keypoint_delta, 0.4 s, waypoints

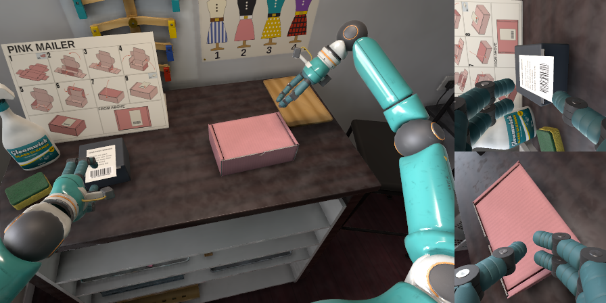R 170 505 638, -64 75 -18, 19 38 91, 6, tips 0 -12 146, 12 11 146, -12 11 147. L -302 514 370, -12 53 84, 9 85 -53, 38, tips 0 31 145, 12 -24 147, -12 -24 147. Base. Camera 662, 1 75 66, 100 -1 0

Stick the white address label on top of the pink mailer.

R500500501t500500499i500500500m500500500 L499500500499492506500508496t500492498i500504499m500505499 B500500500
